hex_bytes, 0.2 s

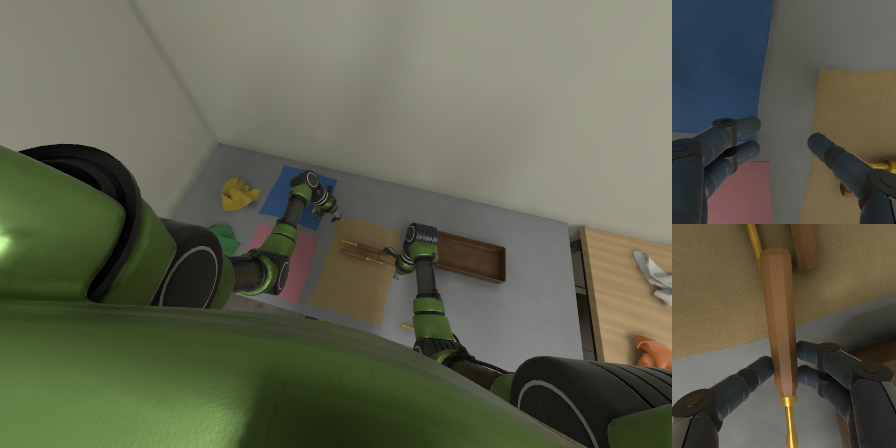R 244 926 241, 7 99 13, 45 -15 88, 15, tips 0 -16 145, 12 17 147, -12 17 146. L -40 924 445, 0 100 0, 95 0 -30, 39, tips 0 29 146, 12 -28 147, -12 -27 146. Base. Head 18 66. Camera 1792, 0 91 41, 100 0 0

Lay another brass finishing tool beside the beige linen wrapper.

96F8088018418037A4FFA800800800800800800800800800800800800800800800AF8800800800800800800800800800800800800800800
